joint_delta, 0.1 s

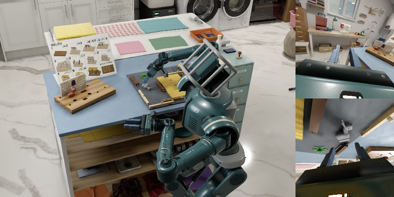R joints 62 137 -71 127 -91 48 -148, 250 -575 76, 46 -28 -84, 52 85 0, 62. L joints 83 28 -91 137 -8 -94 -92, 454 13 176, 97 -26 0, -26 -97 -1, 30. Torso joints 311. Base. Camera 602 1364 1225, -15 -82 -55, -98 18 0

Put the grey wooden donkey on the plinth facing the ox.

R498500496503489495508500 B500500500
